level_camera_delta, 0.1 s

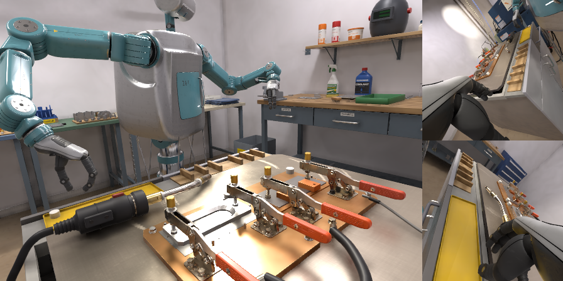R -358 254 622, 1 100 0, 100 -1 0, 30, tips 15 24 124, 24 70 125, 6 70 125. L 286 166 1279, -3 98 -17, 16 18 97, 96, tips 15 12 123, 21 -106 124, 4 -106 125. Base. Camera 1119, -1 24 97, 100 6 0

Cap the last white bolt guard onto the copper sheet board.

R452520501500497500499t500500500i500500500m500500500 L500500500
